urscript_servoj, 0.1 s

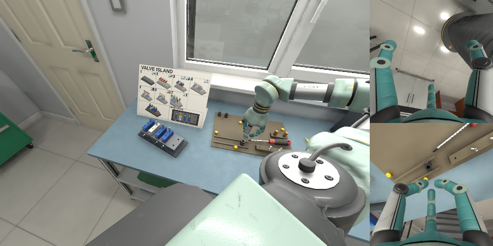R joints 69 105 -87 119 -119 86 11, 244 -540 882, 0 0 -100, -94 35 0, 15, tips 0 -16 146, 13 8 147, -13 8 147. L joints -12 121 28 131 -88 96 -69, 309 329 1098, 0 0 -100, 0 -100 0, 142, tips 0 82 147, 71 -41 147, -71 -41 147. Torso joints 355. Base. Head -38 46. Camera 87 -50 1391, 55 -43 -72, -61 -79 0
servoj([1.2007, 1.8341, -1.5110, 2.0801, -2.0735, 1.5017, 0.1852]) # right
rq_move(228) # right
set_thumb([0.000, -0.016, 0.146]) # right
set_index([0.013, 0.008, 0.147]) # right
set_middle([-0.013, 0.008, 0.147]) # right
servoj([-0.2149, 2.1062, 0.4899, 2.2933, -1.5294, 1.6708, -1.2114]) # left
rq_move(0) # left
set_thumb([0.000, 0.082, 0.147]) # left
set_index([0.071, -0.041, 0.147]) # left
set_middle([-0.071, -0.041, 0.147]) # left
set_torso([0.355])
set_base([0.000, 0.000, 0.0000])
set_head([-0.6589, 0.7982])

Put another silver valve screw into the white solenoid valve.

servoj([1.1882, 1.9547, -1.5899, 2.0174, -2.0016, 1.3858, 0.0391]) # right
rq_move(229) # right
set_thumb([0.000, -0.015, 0.147]) # right
set_index([0.014, 0.009, 0.147]) # right
servoj([-0.2146, 2.1078, 0.4906, 2.2911, -1.5280, 1.6720, -1.2133]) # left
